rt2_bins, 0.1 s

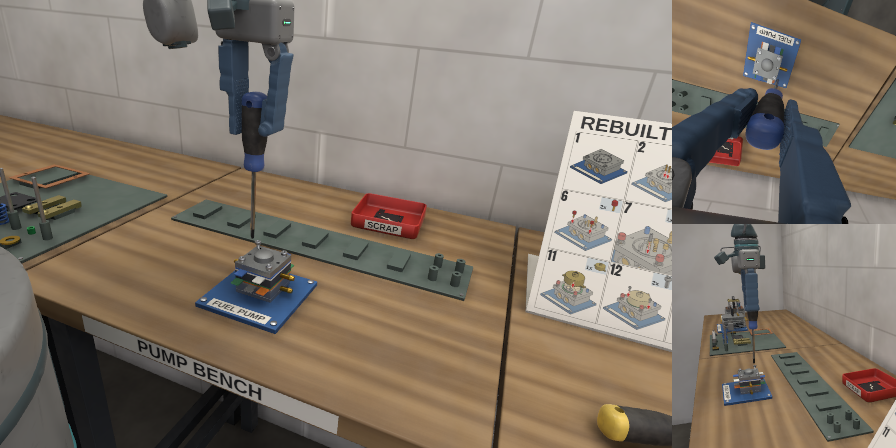R 441 -106 233, 1 1 -100, 3 100 1, 31. Base. Camera -52 -417 372, 85 30 -43, 36 -93 7

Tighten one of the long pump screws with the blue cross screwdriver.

0 128 126 128 128 128 128 191 128 128 128
